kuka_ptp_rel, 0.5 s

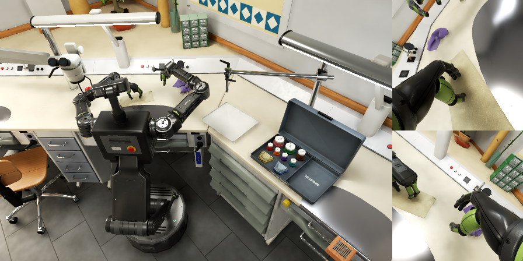R joints 105 40 -94 90 85 -54 41, 590 -104 157, 2 22 -97, 95 30 9, 41, tips 15 19 124, 24 75 125, 7 75 125, -10 40 66, -22 39 60. L joints 78 35 -73 71 101 -67 -41, 580 129 24, 0 -1 -100, -31 95 -1, 46, tips 15 -16 124, 24 -78 125, 6 -78 125, -10 -40 66, -21 -39 60. Torso joints 357. Base. Camera -938 -536 1235, 69 10 -71, 8 -99 -6

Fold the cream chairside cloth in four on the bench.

R: GRIP(41.0)
L: PTP_REL {A1 -0.51, A2 -0.07, A3 -0.02, A4 -0.20, A5 -0.16, A6 0.37, A7 -0.36}
